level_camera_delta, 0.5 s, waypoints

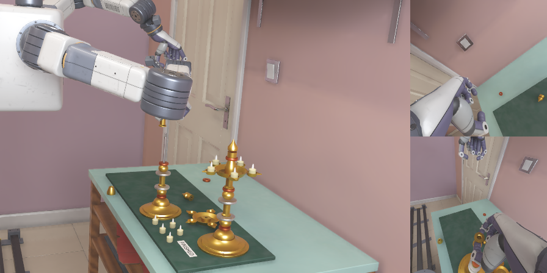R -105 335 1509, -39 90 19, 44 0 90, 5, tips 18 32 106, 18 60 108, 6 45 62, -10 43 56, -22 41 51. L -110 206 1782, 0 100 0, -91 0 -41, 24, tips 16 -20 107, 16 -74 107, 6 -43 74, -10 -40 66, -22 -40 59. Base. Camera 1440, 2 24 97, 100 -8 0

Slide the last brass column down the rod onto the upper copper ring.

R513502481499499500495t500506497i501491495m500500500r500500500l501499501 L500500500500500500501t500500500i500500500m500500500r500500500l500500500 B500501500
